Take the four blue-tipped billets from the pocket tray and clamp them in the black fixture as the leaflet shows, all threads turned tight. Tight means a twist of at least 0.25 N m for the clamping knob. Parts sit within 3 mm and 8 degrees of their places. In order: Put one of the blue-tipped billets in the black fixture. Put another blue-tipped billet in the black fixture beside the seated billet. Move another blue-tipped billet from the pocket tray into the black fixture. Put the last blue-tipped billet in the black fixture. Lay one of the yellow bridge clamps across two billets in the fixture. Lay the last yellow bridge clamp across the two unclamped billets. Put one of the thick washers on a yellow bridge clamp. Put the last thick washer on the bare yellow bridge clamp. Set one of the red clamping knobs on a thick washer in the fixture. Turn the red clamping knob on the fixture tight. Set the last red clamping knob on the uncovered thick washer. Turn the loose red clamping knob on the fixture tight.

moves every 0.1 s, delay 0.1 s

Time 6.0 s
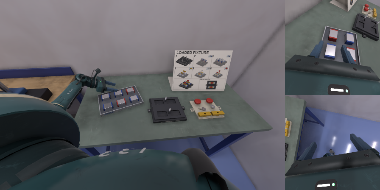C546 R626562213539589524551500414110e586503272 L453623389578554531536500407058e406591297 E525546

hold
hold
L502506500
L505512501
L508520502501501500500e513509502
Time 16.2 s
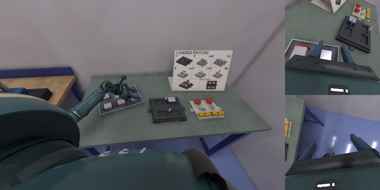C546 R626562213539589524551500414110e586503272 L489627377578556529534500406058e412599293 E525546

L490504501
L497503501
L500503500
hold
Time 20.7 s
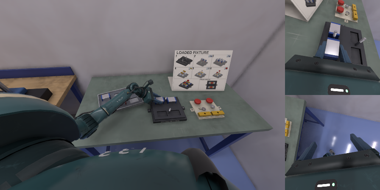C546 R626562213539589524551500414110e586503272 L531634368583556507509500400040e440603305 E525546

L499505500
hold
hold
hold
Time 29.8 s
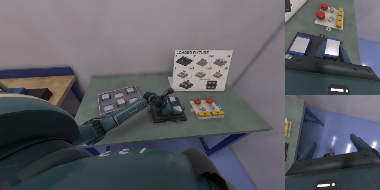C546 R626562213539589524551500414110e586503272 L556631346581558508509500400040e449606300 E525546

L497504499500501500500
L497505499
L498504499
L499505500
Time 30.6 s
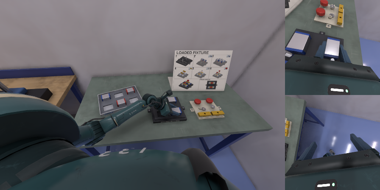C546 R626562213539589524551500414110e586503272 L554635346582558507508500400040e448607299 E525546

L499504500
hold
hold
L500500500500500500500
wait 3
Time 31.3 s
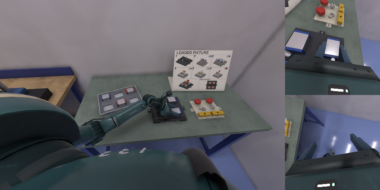C546 R626562213539589524551500414110e586503272 L554635346582557507508500400040e448607299 E525546

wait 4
L500500500500500500514
hold
hold
hold
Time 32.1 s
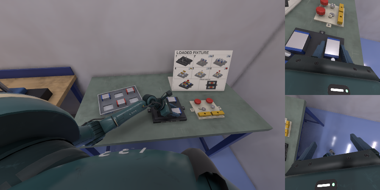C546 R626562213539589524551500414110e586503272 L554635346582557507508500400054e448607299 E525546

hold
hold
L499488500
L497475501
L487465504
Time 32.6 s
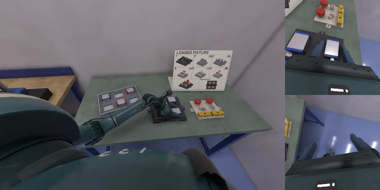C546 R626562213539589524551500414110e586503272 L554630346582557507509500400054e447606300 E525546

L475465507500499500504
L461473511500497500500
L452486513499496500500
L448498515499497500500e461495493
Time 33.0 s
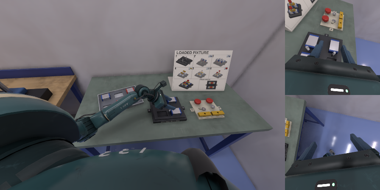C546 R626562213539589524551500414110e586503272 L539619350581557510512500401058e435603302 E525546

L447503516500497500500
L447505516500496500500
L447505515500496500500
L447505515500496500500
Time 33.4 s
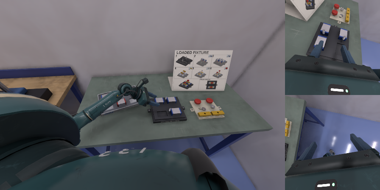C546 R626562213539589524551500414110e586503272 L517621357581557514517500402058e419600297 E525546

L446505516500497500500
L446505516500497500500e472488487
L446505516500496500500
L447505515500496500500
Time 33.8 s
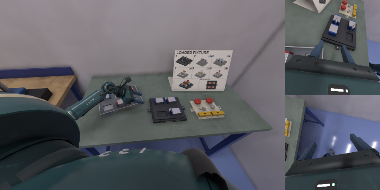C546 R626562213539589524551500414110e586503272 L495623363580557518522500403058e406595292 E525546

L447505516500496500500
L447506516500496500500
L446506516500496501500
L446505516500496501500e490493493
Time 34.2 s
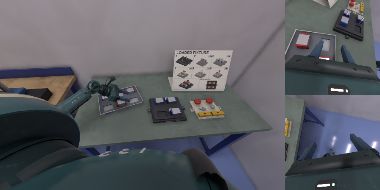C546 R626562213539589524551500414110e586503272 L472625370579557523528500404058e398590288 E525546

L446505516500496500500
L447505515500496500500
L447505516500496501500
L449505515500497501500
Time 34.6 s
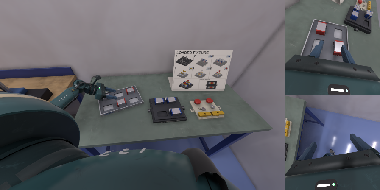C546 R626562213539589524551500414110e586503272 L450627376577557527533500406058e396587287 E525546

L453504514500497500500
L464504511500497500500
L476504508
L488504504
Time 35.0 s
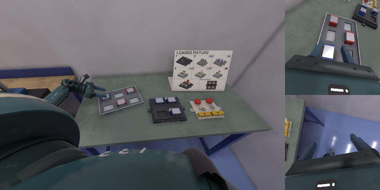C546 R626562213539589524551500414110e586503272 L434628381577557530536500407058e395585290 E525546

L496504501
L500504500
hold
L500501500
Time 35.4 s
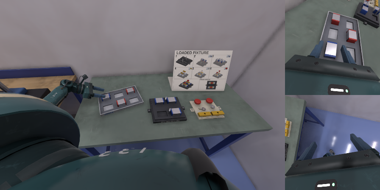C546 R626562213539589524551500414110e586503272 L433630381577557530536500407058e396585291 E525546

hold
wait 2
L504505501
L507511501500501500500
L507516501
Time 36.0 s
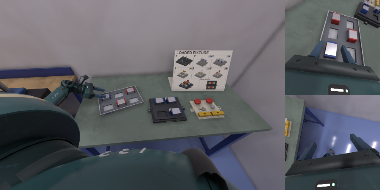C546 R626562213539589524551500414110e586503272 L435632381577557529536500407058e397586291 E525546

L504518501
L502516500
L500511501500500500470
L500507500
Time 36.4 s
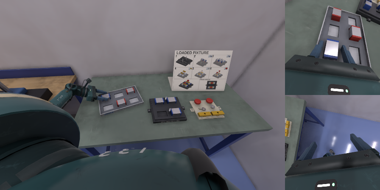C546 R626562213539589524551500414110e586503272 L436638381577557529535500406055e400589293 E525546

hold
L500501500
hold
hold
L501489499
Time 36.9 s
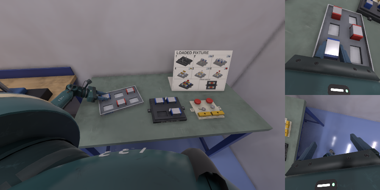C546 R626562213539589524551500414110e586503272 L436639381577557529535499406040e400589293 E525546

L506478498
L520472493501502500500e490496489
L535477486501503500500e493501488
L546484482500504500500
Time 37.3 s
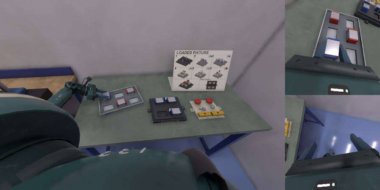C546 R626562213539589524551500414110e586503272 L441631379577558528534500406040e397587289 E525546

L550491481500504499500
L552496480500504499500
L552498479500504499500
L552498479500505499500
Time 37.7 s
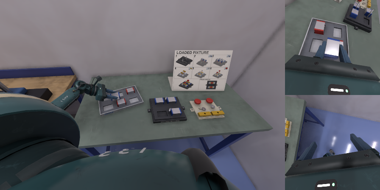C546 R626562213539589524551500414110e586503272 L462628371578558524529500404040e397589286 E525546

L551498480500505499500e511510502
L551498481500504500500e514511504
L551498480500504500500
L551498480500504500500
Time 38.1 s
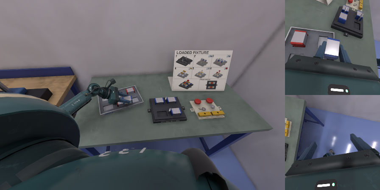C546 R626562213539589524551500414110e586503272 L483627363580558519523500403040e402594288 E525546

L551498480500504500500
L551498480500505499500
L551498480500505499500
L551498480500504500500e530516507
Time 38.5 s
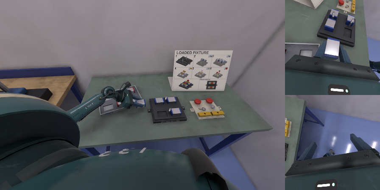C546 R626562213539589524551500414110e586503272 L505627355581557514516500401040e411598292 E525546

L550499480500504500500
L548501481500504500500
L543503483500504500500
L531506488
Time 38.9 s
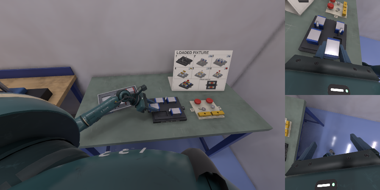C546 R626562213539589524551500414110e586503272 L525627347581558509511500401040e424604295 E525546

L519509493
L508508497
L502506498500501500500
L499503500
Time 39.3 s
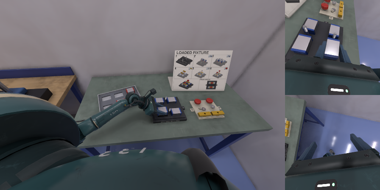C546 R626562213539589524551500414110e586503272 L533631344581558508509500400040e428606294 E525546

hold
L500500501
L500500500
hold
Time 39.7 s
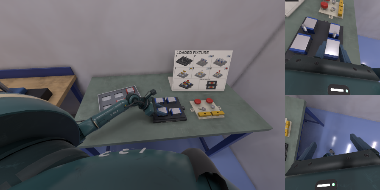C546 R626562213539589524551500414110e586503272 L533631344581558507509500400040e428606294 E525546

hold
L500500500
L501502500500500499500
L502503500
L502504500
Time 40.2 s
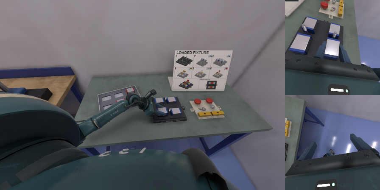C546 R626562213539589524551500414110e586503272 L533632344582557507509500400040e429606294 E525546

L502504500
L501504500
L500504500
L500505500
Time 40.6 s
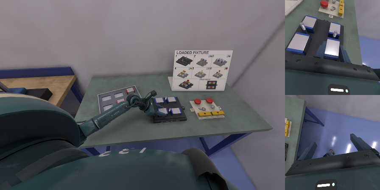C546 R626562213539589524551500414110e586503272 L534633345582557507509500400040e429606294 E525546

L500507500
L500505500
L499503500
hold
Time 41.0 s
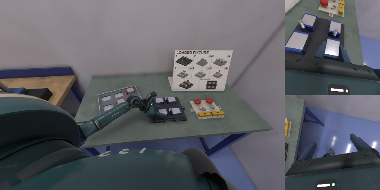C546 R626562213539589524551500414110e586503272 L534635345582557507509500400040e430606294 E525546

hold
L500500500500500500500
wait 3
L500500500500500500514
hold
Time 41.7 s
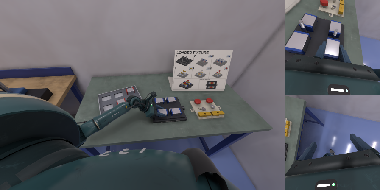C546 R626562213539589524551500414110e586503272 L534635344582557507509500400043e430606294 E525546

hold
L500500500
hold
hold
L498489500
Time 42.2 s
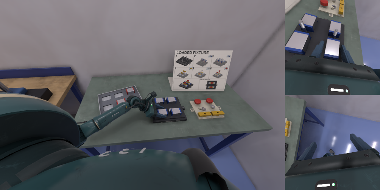C546 R626562213539589524551500414110e586503272 L534635344582557507509500400054e430606294 E525546

L495477499500499499500
L485469498500498499500
L473468496500496500500
L462469495500495500500
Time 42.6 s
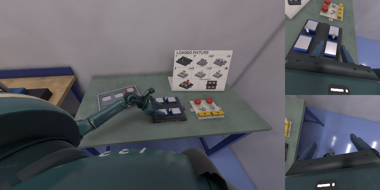C546 R626562213539589524551500414110e586503272 L528624344582556510512500401054e422604293 E525546

L457472494500494500500
L455475494499493500500
L454477494499493500500e459480481
L453478494500493500500e459477478
